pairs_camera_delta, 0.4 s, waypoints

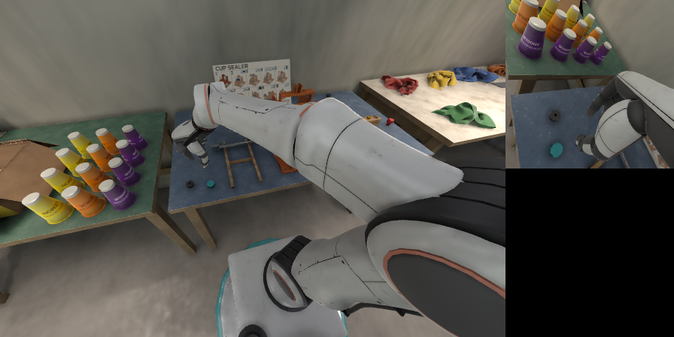R -206 -31 624, 3 61 79, -84 -42 35, 25, tips 21 34 177, 21 99 178, 9 61 105, -14 57 94, -31 55 84. Base. Head -15 50. Camera 587, 0 -64 -77

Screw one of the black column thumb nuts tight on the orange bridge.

position x=-42 y=+58 z=+21 rotation rx=-1.4 ry=-3.7 rz=-0.5 grip=+1 thumb thumb_x=+0 thumb_y=+0 thumb_z=+0 index index_x=+0 index_y=+1 index_z=+0 middle middle_x=+0 middle_y=+0 middle_z=+1 ring ring_x=+0 ring_y=+0 ring_z=+0 little little_x=+0 little_y=+0 little_z=+1 | base forward=+0 left=+0 turn_left=+0.0 | head pan=+0.1 tilt=-0.1
